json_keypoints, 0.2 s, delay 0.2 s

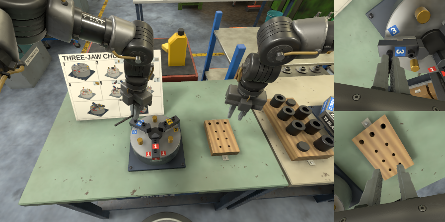R 480 -251 172, 0 0 -100, -29 -96 0, 26. L 496 117 156, -17 16 -97, -68 -74 0, 5. Base. Camera 126 -1 647, 62 0 -78, -1 -100 0
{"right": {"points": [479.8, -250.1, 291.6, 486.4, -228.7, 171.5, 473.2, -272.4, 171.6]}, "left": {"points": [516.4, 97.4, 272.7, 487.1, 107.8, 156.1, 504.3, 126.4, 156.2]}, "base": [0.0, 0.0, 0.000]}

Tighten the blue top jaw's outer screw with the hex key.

{"right": {"points": [480.0, -250.0, 291.5, 486.5, -228.6, 171.4, 473.3, -272.3, 171.5]}, "left": {"points": [493.3, 119.4, 274.1, 484.5, 113.7, 154.2, 498.1, 128.3, 154.1]}}
